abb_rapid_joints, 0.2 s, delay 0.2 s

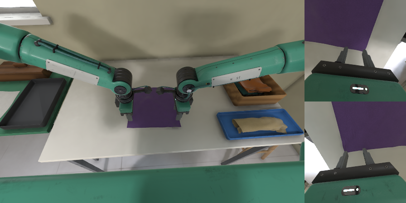R joints 100 38 -115 125 -94 69 -5, 442 -138 58, -1 1 -100, 100 1 -1, 48. L joints 108 25 -124 121 92 -59 0, 449 84 58, 0 -1 -100, -100 -1 0, 47. Torso joints 570. Head -3 53. Camera 129 -4 572, 60 -3 -80, -5 -100 0
T_ROB_R: MoveAbsJ [99.9,38.3,-115.3,124.6,-94.2,69.5,-5.1], vmax, fine, tool0;
T_ROB_R: g_MoveTo 47.8;
T_ROB_L: MoveAbsJ [108.4,25.0,-124.1,120.5,92.0,-59.1,0.4], vmax, fine, tool0;
T_ROB_L: g_MoveTo 47.0;
Set_torso [569.5];
Set_head [-2.8,52.9];

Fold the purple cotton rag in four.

T_ROB_R: MoveAbsJ [98.2,34.8,-113.5,113.6,-91.4,69.7,-12.6], vmax, fine, tool0;
T_ROB_R: g_MoveTo 54.8;
T_ROB_L: MoveAbsJ [106.0,22.9,-122.7,109.4,96.0,-60.4,-8.8], vmax, fine, tool0;
T_ROB_L: g_MoveTo 55.0;
